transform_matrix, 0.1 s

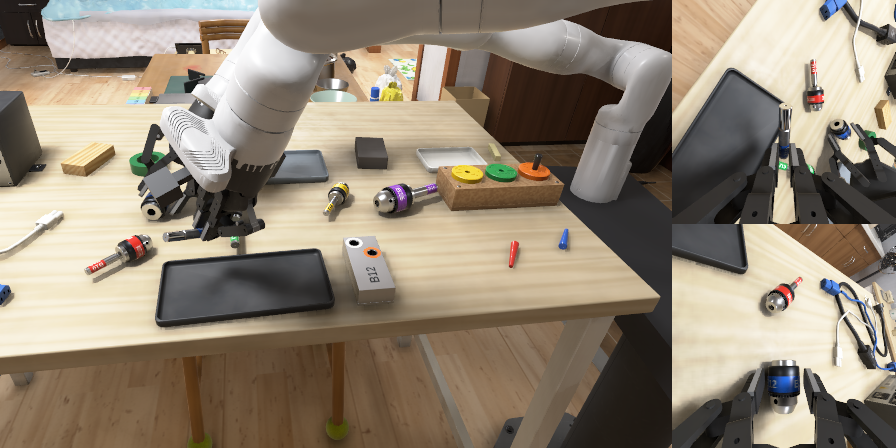R 931 -23 37, 53 49 -69, 80 -3 60, 43. L 830 128 89, 40 -28 -87, 60 -65 48, 11. Camera 708 609 413, -5 -83 -56, -100 3 5
right matrix: -0.272 0.802 0.531 0.931 0.873 -0.026 0.487 -0.023 0.404 0.596 -0.693 0.037; gripper: 0.043
left matrix: 0.698 0.596 0.397 0.830 0.710 -0.646 -0.280 0.128 0.089 0.477 -0.874 0.089; gripper: 0.011

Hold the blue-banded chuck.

right matrix: -0.273 0.801 0.533 0.932 0.873 -0.026 0.487 -0.022 0.404 0.598 -0.692 0.035; gripper: 0.004
left matrix: 0.816 0.387 0.430 0.826 0.525 -0.806 -0.271 0.123 0.241 0.447 -0.861 0.096; gripper: 0.000
